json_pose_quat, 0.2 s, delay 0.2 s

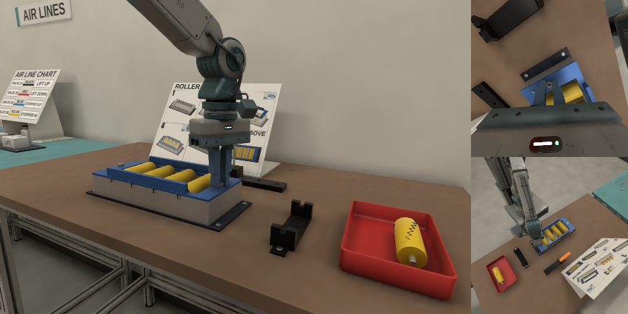R 455 -128 69, -1 0 -100, -87 49 0, 12. Base. Camera -3 -352 239, 90 38 -24, 39 -92 2
{"arm": {"position": [0.455, -0.128, 0.069], "rotation": [0.003, 0.506, -0.862, 0.000], "gripper": 0.012}, "base": [0.000, 0.000, 0.000]}

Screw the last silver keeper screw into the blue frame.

{"arm": {"position": [0.455, -0.127, 0.070], "rotation": [0.003, 0.537, -0.843, -0.001], "gripper": 0.052}}
